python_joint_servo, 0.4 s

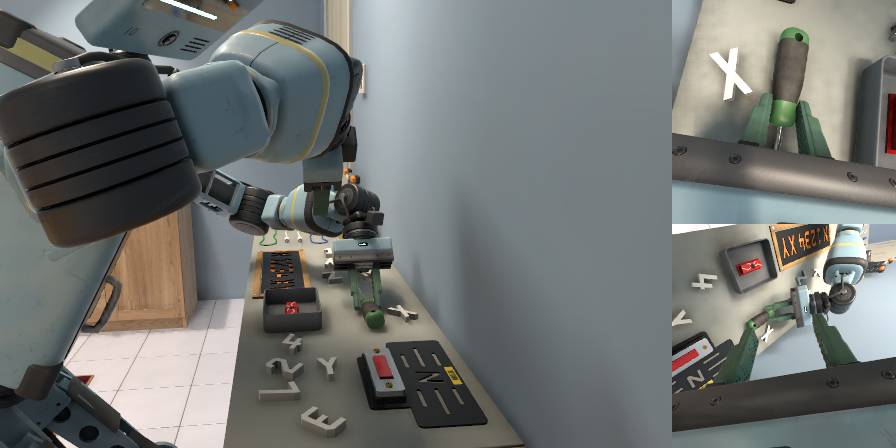R joints -38 104 83 132 -54 55 60, 384 -175 262, 12 73 -67, 9 67 74, 60. L joints 81 23 -60 92 -98 72 -43, 502 -15 19, -8 -64 -77, -99 14 -1, 27. Torso joints 380. Base. Camera 235 -927 381, 22 95 -22, 97 -23 -1
right.servo_j([-0.655, 1.820, 1.456, 2.312, -0.935, 0.952, 1.046])
right.gripper.move(0.060)
left.servo_j([1.419, 0.393, -1.040, 1.608, -1.717, 1.261, -0.754])
left.gripper.move(0.027)
torso.move(0.380)
base.move(0.000, 0.000, 0.000)

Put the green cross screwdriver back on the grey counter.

left.servo_j([1.418, 0.390, -1.044, 1.599, -1.718, 1.263, -0.756])
left.gripper.move(0.052)
